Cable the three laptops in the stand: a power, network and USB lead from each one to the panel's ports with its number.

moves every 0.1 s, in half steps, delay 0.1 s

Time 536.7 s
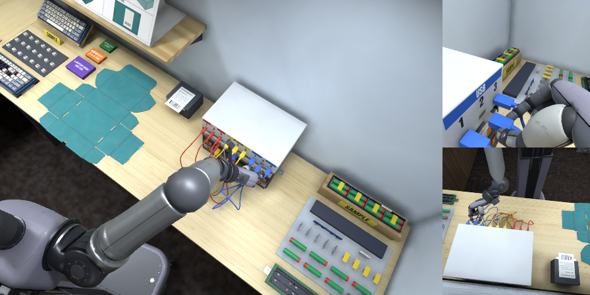C563 R543736347541574553581496442005t513527604i513551605m505538553r492536547e491645298

hold
R500498500499498502500i501492497
R500496500500498504500
R501496503500500504500t500508498
hold
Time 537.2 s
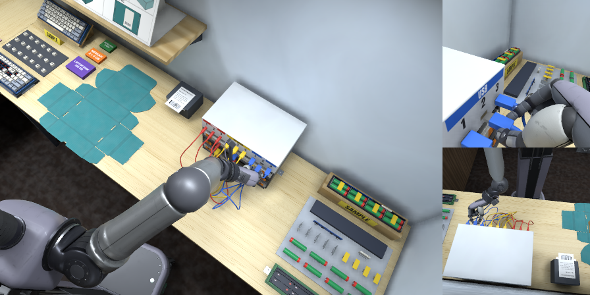C563 R543736347540575553582497442005t513527604i513551605m505538553r492536547e491644298

R500498504i501493498
R500498504
hold
R501498503
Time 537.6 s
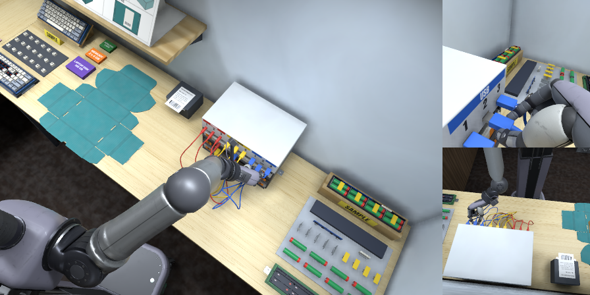C563 R544736348540575553582498442005t513527604i513551605m505538553r492536547e491644298

R501498503
hold
hold
Rt502508498i501492498
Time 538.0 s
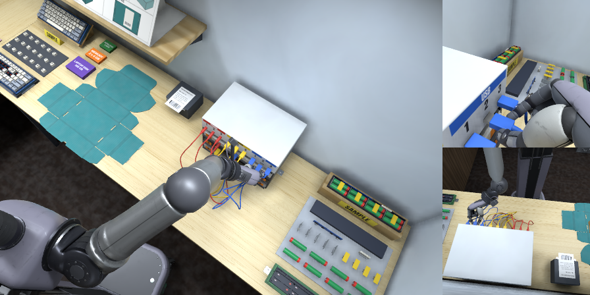C563 R544736348540575553581498442005t512527604i513551605m505538553r492536547e491645298

Rt502510497i501490497
R499498502t503511497i502488496
Rt503513496i503487495
Rt503514495i503485494
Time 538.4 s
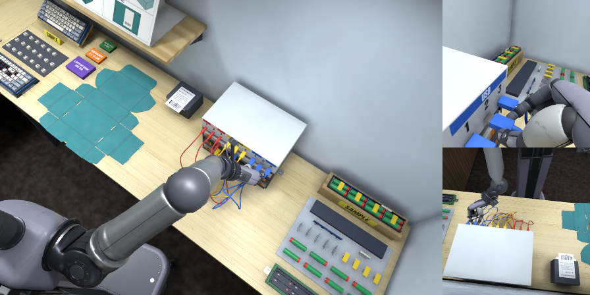C563 R544736348540575553582498442005t512527604i513551605m505538553r492536547e491645298

R499500502505500496500t504522491i504479490
R499502502515502490500t504525490i504476489
R498504504525504484500t504525489
R498504504532506483500
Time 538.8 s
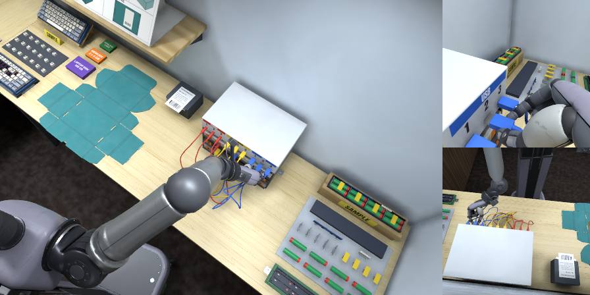C563 R544736348541573555581498442004t513528604i513550605m505538553r492536547e492645298

R497502505535506483500
R497502505535508483500i505476488
R499502506531510485500
R500500509522510494500i505475488
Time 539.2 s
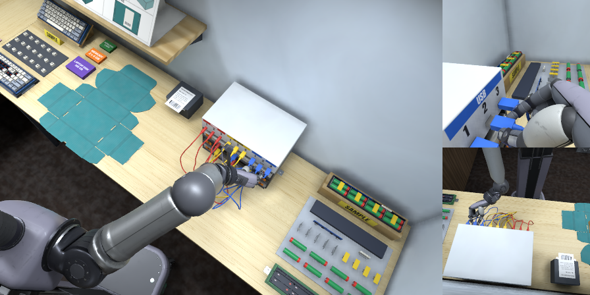C563 R544736349550558565579501439003t511529604i513551605m505538553r492536547e494649298

R501498510513508498500t504525489
R501498510506504501500
hold
hold
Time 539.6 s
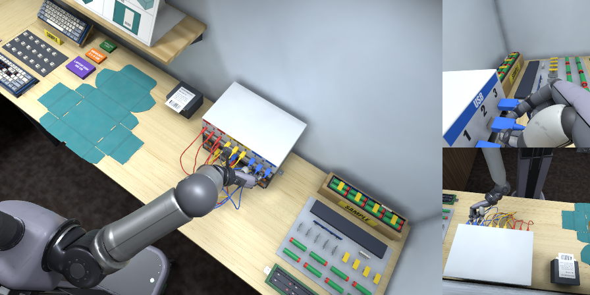C563 R544736349554550567576504435003t509529603i513551605m505538553r492536547e495652298

hold
hold
R500496509502502501500t507528486i506470484
R500496509504504505500t508533482i507466479
R500494512506506506500t509534481i508465478
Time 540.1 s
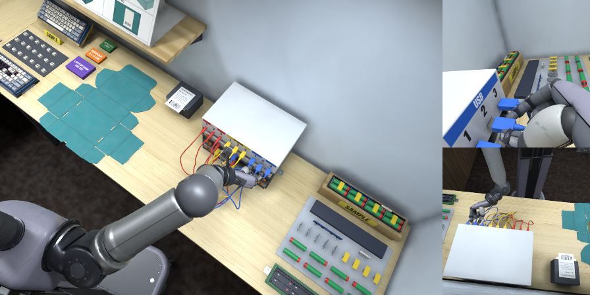C563 R544736349554550567576505435003t509529603i513551605m505538553r492536547e496652298

R501494514507506508500t509534481
R502494517507506508500
R501496519509506509500
R503496520509508509500
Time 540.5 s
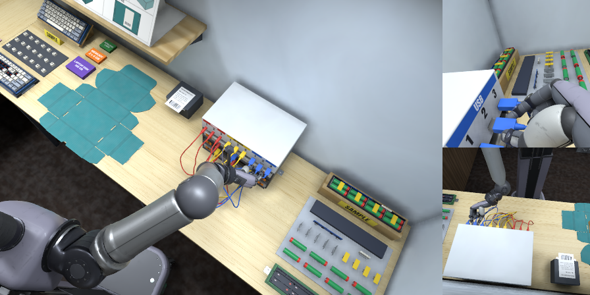C563 R544736349555551567573510432002t507530603i513551605m505538553r492536547e496652297

R504496523509508509500
hold
hold
hold
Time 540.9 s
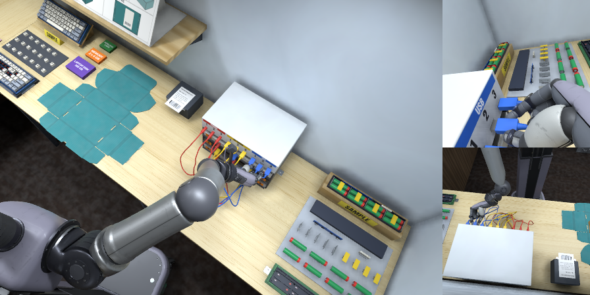C563 R545735350556551566568517429001t505531602i513551605m505538553r492536547e496652296

hold
R500498521504500505500t514538475i510459470
R499498522507500508500t514540473i510458467
R498498524509502512500
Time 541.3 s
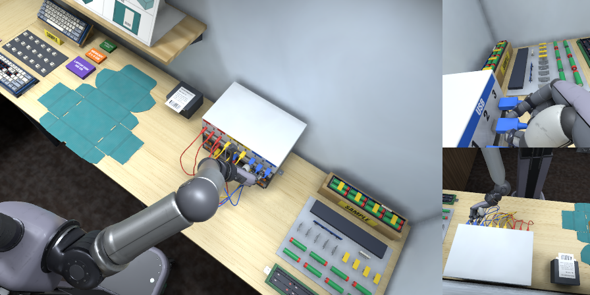C563 R544735350555551566567519429000t504533601i513553605m505538553r492536547e496652296

R500498525509502512500i511455466
R501498523509504509500t515534475
R501498523507504508500
R501498523506504506500
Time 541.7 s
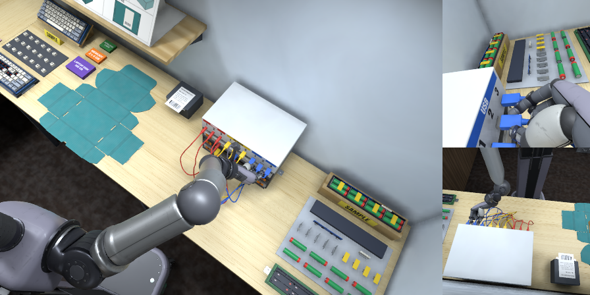C563 R544735351554551567564526428000t503538600i513557605m505538553r492537548e497651294

R503500524504504505500
hold
R502500522t516530478
hold
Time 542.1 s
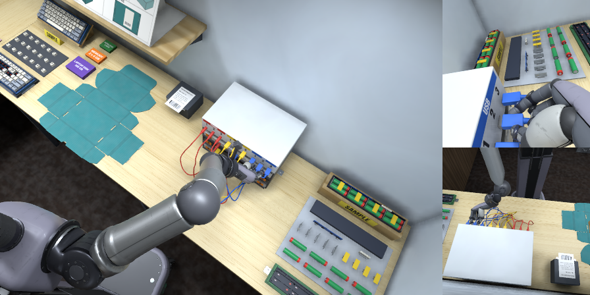C563 R544735352555551566561530426000t502540599i513558606m505538553r492537548e497652295

hold
R502498522
R504498523502500501500
R504498525
R506498526500502500500
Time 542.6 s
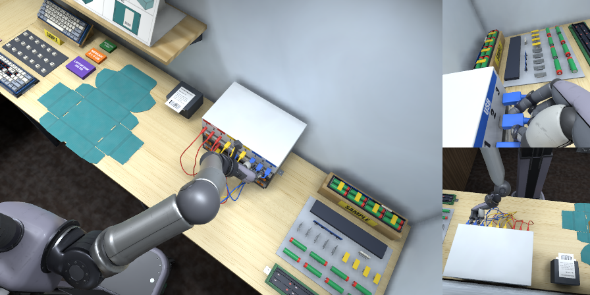C563 R544735352555552565560530426000t502540598i513558606m505538553r492537548e497652295

R506498526
R506500526500502500500
R504500523503500499500
hold
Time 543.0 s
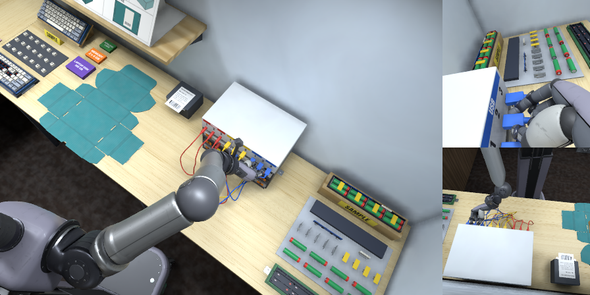C563 R545735353557552564558530424000t502541598i513558606m505538553r492537548e496652296

hold
hold
R504506502t516527482i510452469
R502510485t515524485i509454473
R502510483t513516492i506462482m500499502r500499501
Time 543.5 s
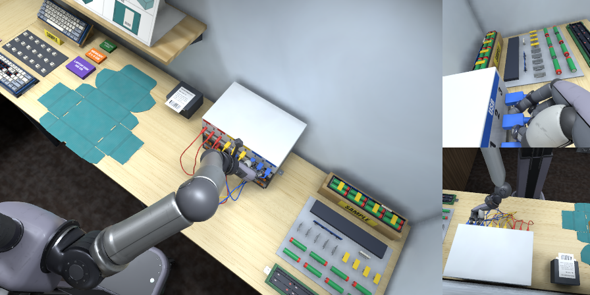C563 R545735353557551564558530424000t502540598i513558606m505538553r492537548e496652296

Rt511499501i502482495m500498506r500499504
Rt510487504i499500500m500500507r500497506
R499504497t510487504i498504500m500501506r500498506
Rt510488503i498506500m500500506r500499505
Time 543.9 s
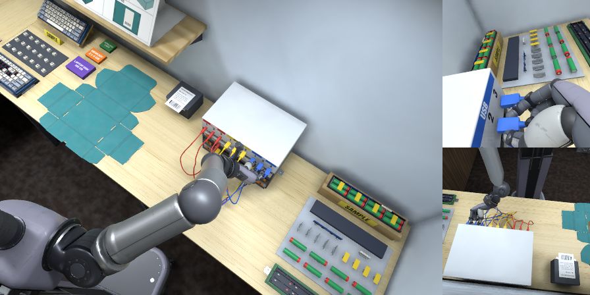C563 R546736351556551565559530425004t508528603i514553605m506537558r492534552e497652294

Ri498505500r500500504
Rt503496500m499500503r500500504
R500498500t501497500m499501502
R498494499
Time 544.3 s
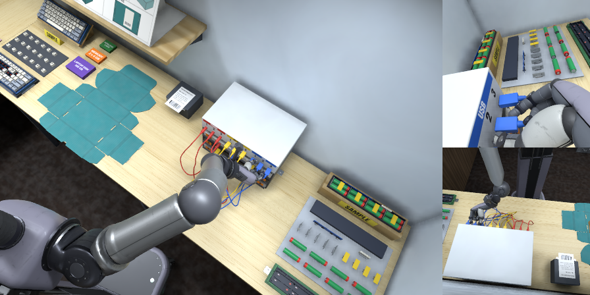C563 R545736351556551565559530425012t514522604i512557605m505536563r492533557e497652294

R497486496
R495476493r500501500
R492468486t499499500
R486462481t499501500i500499500m500500499r500500498
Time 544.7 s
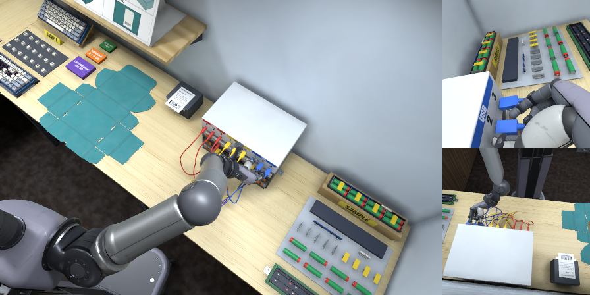C563 R545734350556551565559530425015t514520604i512559605m505537564r492534557e497651293

R481458476498500499500t499496500i501504500
R481464472492494498500t499493500i500507500
R484474466485488498500i500507500
R485482460476480498500
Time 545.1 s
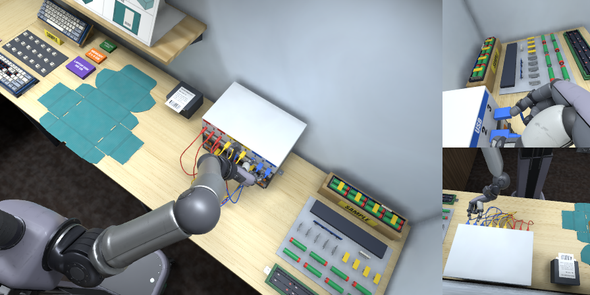C563 R543728347556552565559529425019t513517604i513562605m505537563r492534556e496646288

R485482453470476497500
R485482448465472497500t500499500
R485480444465470497500
R485484439465470497500
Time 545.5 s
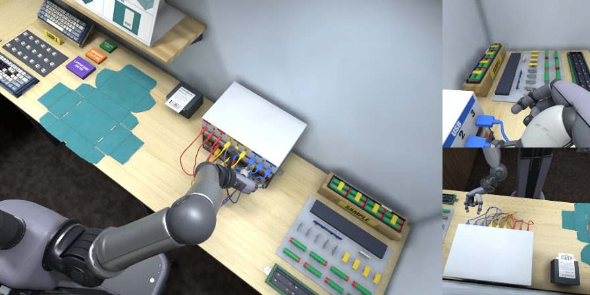C563 R540726338547562562571515431026t512513604i512566605m505537563r492534556e494640282

R488488439465470497500t500496500i500504500
R491494438467466498500t500490500i500510500e469460474
R491498438471464498500e464462478
R493504434477460501500e467466473
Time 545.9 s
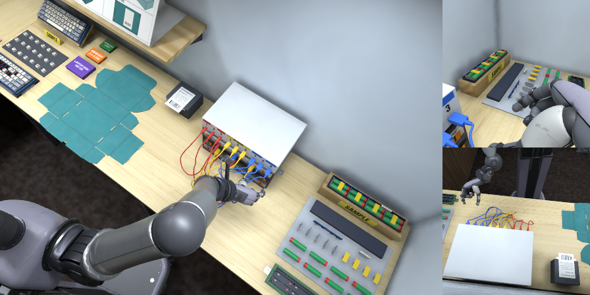C563 R538724328537573557583502444034t512508605i512572606m505537563r492534556e489633277

R495508431482458504500e475474463
R498514428484456505500e483482456
R499518427485456506500e488488464
R500520429485456506500e490492476
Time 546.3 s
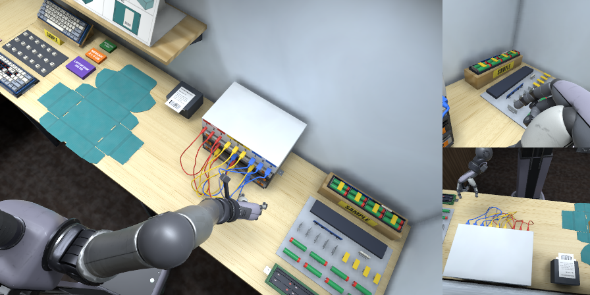C563 R538726317522580556594498466041t512503604i512575605m505537563r492534556e485628271

R499518436485460506500e493494487
R499516447488466505500e498498492
R498512458489474503500e500500496
R498508474494482503500e502502496
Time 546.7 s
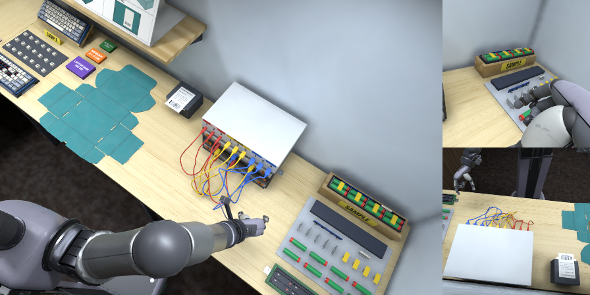C563 R538729307509584554599499486041t512503604i512576605m505537563r492534556e483627267

R498504487e501500498
R497500496
hold
hold
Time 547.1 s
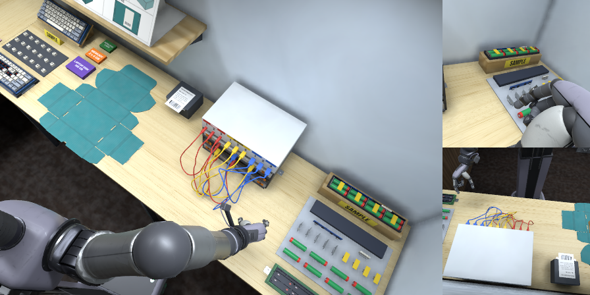C563 R537730303503585552600500494041t512503604i512576605m505537563r492534556e484627267

hold
hold
hold
hold
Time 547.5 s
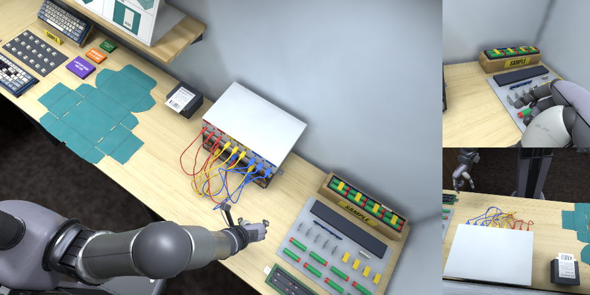C563 R537730303503585552600500494041t512503604i512576605m505537563r492534556e483627267

hold
hold
hold
hold
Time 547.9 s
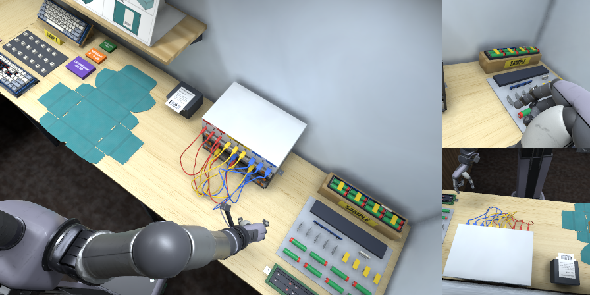C563 R537730303503585552600500494041t512503604i512576605m505537563r492534556e483627267

done
